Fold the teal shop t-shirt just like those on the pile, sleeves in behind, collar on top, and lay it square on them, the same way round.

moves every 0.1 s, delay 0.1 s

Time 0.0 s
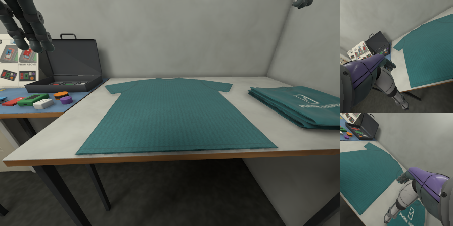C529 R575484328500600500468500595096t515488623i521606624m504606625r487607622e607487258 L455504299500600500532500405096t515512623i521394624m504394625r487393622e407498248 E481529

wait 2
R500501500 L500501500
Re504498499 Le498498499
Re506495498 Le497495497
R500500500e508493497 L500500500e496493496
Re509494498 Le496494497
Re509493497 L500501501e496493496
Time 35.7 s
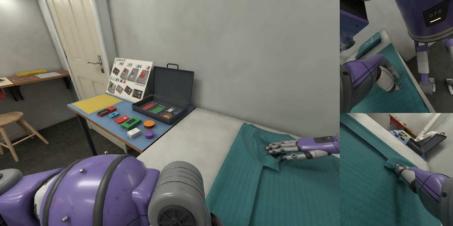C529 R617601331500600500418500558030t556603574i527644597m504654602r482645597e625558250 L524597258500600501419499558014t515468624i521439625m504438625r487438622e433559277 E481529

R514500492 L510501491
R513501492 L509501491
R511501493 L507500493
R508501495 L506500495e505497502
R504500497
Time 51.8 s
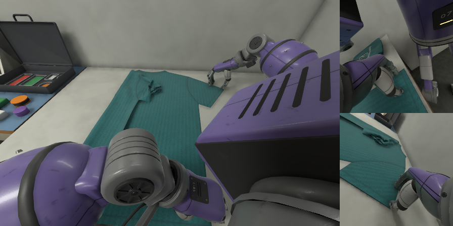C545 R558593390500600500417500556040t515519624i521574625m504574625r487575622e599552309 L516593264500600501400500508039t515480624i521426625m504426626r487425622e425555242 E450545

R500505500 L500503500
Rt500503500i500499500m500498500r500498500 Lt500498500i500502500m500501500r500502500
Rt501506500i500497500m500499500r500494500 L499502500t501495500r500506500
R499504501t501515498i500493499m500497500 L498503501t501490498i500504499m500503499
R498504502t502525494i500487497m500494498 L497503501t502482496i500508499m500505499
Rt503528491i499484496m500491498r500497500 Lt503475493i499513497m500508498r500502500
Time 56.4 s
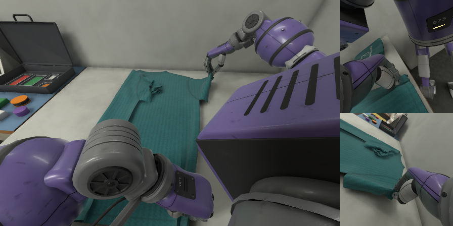C545 R549578393501600500412501547000t515543622i519556625m505554624r487551622e594545317 L510589265499600500400499507000t518454622i523440626m504444625r487447622e421553239 E450545

R474476502500494500500 L492493501
R471478502499494500500 L491493501
R469480502499495499500 L489493501500500498500
R467482503500495499500 L489494500500500497500
R464484503500494498500 L488496501500500495500
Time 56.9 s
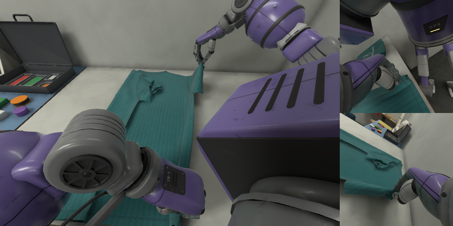C545 R535564394501600499407501537000t515543622i519557625m505554624r487551622e587536324 L506584265500600500400500507000t518454622i523440626m504444625r487448622e418551237 E450545

R463487503500494497500 L487497501499500493500
R462491503500494497500 L486497501499500492500
R461493503500494497500 L486497501499500492500
R462496503500494497500 L487499501499500493500
R461499503499494497500 L487500501499500493500
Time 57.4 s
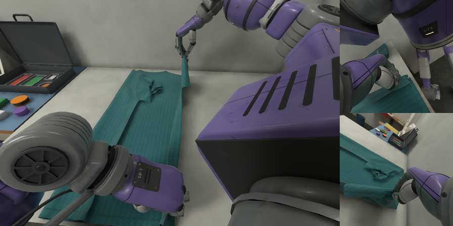C545 R515558395506600499404506527000t515543622i519557625m505554624r487551622e575523332 L499582265512599499401512507000t518454621i523440626m504444625r487448622e413555228 E450545

R460503503499494497500 L486501501499500493500
R462505503499495497500e464492511 L486502501499500492500
R463508503500495498500 L487502501500500492500
R463511503500494497500 L487503501500500492500e496508483
R465513503499494497500 L488504501499500493500
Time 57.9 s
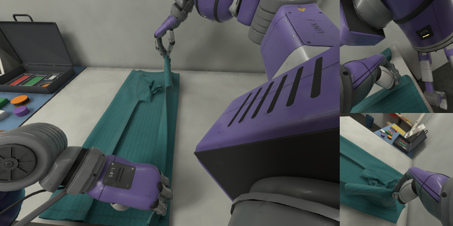C545 R495560397512599498402512516000t515543622i519557625m505554624r487551622e557516338 L493583266526597498404526507000t518454621i523440626m504444625r487448622e411561219 E450545

R467515503499494497500 L488505501499500493500
R473516503499495498500 L490505501499500493500
R476516502499495498500 L491505501499500494500
R480516501500496498500 L493505500499500494500
R483515501500496498500 L494504500500500495500
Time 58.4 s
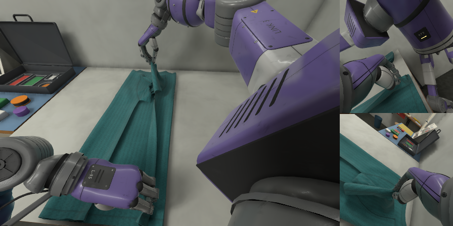C545 R480567398517598498402517506000t516543622i519557625m505554624r487551622e536518340 L488585266538593497408538507000t518454621i523440626m504444625r487448622e410566212 E450545

R488514501500497498500 L496504500500500496500
R490512501500497498500 L497504501500500497500
R493509501 L498503501499500497500
R494507500499498499500 L498502500500500498500
R497505500 L498501500500500499500
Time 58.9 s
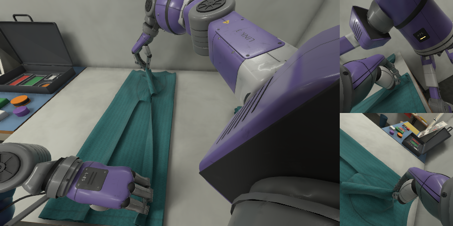C545 R473574398521598499402521501000t516543622i519557625m505554624r487551622e524522339 L486587267545589496411545507000t518454621i523440626m504444625r487448622e411569209 E450545

hold
hold
hold
hold
hold
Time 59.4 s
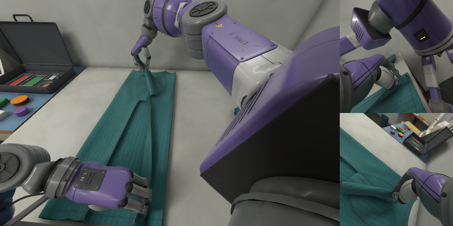C545 R473575398521598498402521499000t516543622i519557625m505554624r487551622e521524339 L485587267545589496411546507000t518454621i523440626m504444625r487448622e411570209 E450545

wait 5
R499503500 L500501500
R497507500500499501500 L500502500
R496512500 L500504500500500501500
R496514500500499501500 L499504499
R496515500500499502500 L500504499500500502500
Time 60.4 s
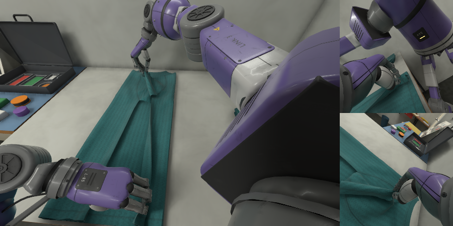C545 R471579398520598498402520498000t516543622i519557625m505554624r487551622e521525339 L485588267545589496411545507000t518454621i523440626m504444625r487448622e411570209 E450545

R496514499500499502500 L500504499
R496512499500499502500 L500504500500500502500
R497510500 L499503500
R498507500
hold
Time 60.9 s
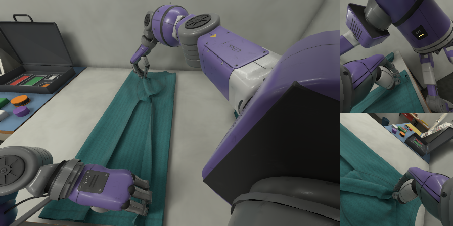C545 R469585398518598499402518497000t516543622i519557625m505554624r487551622e520529339 L485590266542591496410542507000t518454621i523440626m504444625r487448622e411570209 E450545

R500500500
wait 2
R500500499t503523489m500494498 L500500500501500501500m501508496
R501499499501501501500t502512494i501492496m500501499r500507501 L501500500501500503500t500491495i498510496m500501498r500493501
R501499498501502502500t500489501i502509500m499513501r500517501 L502499500500499505500t498513501i498493499m500488500r500482501
R502499498500502503500t499473502i501516500m500519501r500526500 L502498500500499506500t497530503i499483500m500480500r500479500
